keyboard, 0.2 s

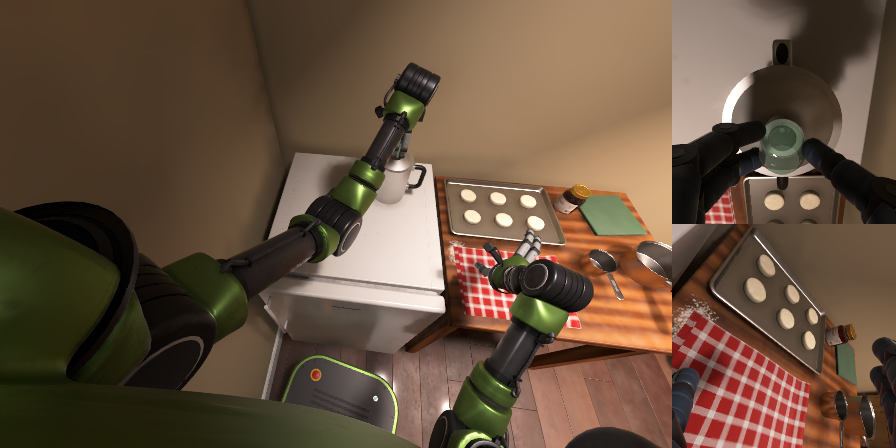R 439 610 316, 45 51 73, 60 -78 17, 126, tips 0 -75 146, 12 74 147, -12 74 147. L 186 526 620, 0 100 1, 23 -1 97, 26, tips 0 22 145, 12 -22 146, -12 -21 146. Base. Camera 1577, 0 83 55, 100 0 0

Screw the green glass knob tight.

L> r1 x15 thumb 0 1 0 middle 0 -1 0
